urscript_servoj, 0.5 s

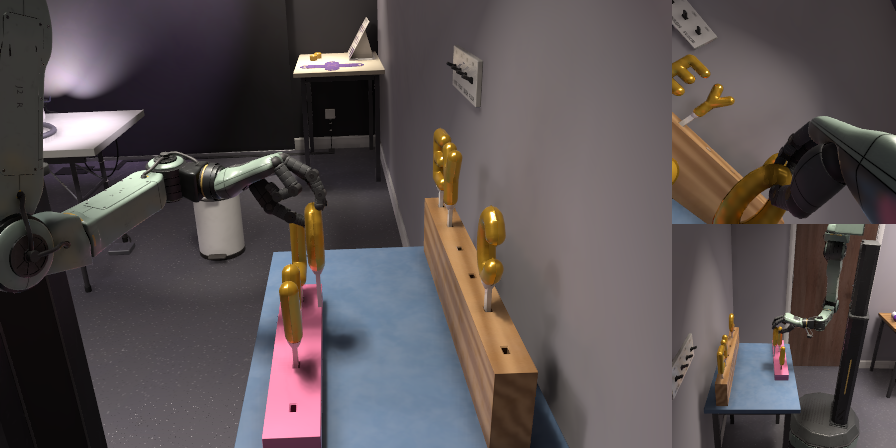R joints -83 -23 118 -86 -78 75, 360 250 275, 78 -3 -63, 62 20 76, 24, tips 20 32 148, 30 76 150, 8 75 150, -14 51 67. Torso joints 775. Base. Camera 701 -693 670, -27 88 -39, 96 28 -4
servoj([-1.4435, -0.4087, 2.0559, -1.5074, -1.3538, 1.3085])
rq_move(201)
set_thumb([0.020, 0.032, 0.148])
set_index([0.030, 0.076, 0.150])
set_middle([0.008, 0.075, 0.150])
set_ring([-0.014, 0.051, 0.067])
set_torso([0.775])
set_base([0.000, 0.000, 0.0000])

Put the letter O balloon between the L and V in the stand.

servoj([-1.6050, -0.4806, 2.0238, -1.5218, -1.5145, 1.4183])
rq_move(234)
set_thumb([0.022, 0.057, 0.141])
set_index([0.029, 0.065, 0.146])
set_middle([0.008, 0.063, 0.146])
set_ring([-0.014, 0.052, 0.067])
set_base([0.000, 0.000, 0.0002])
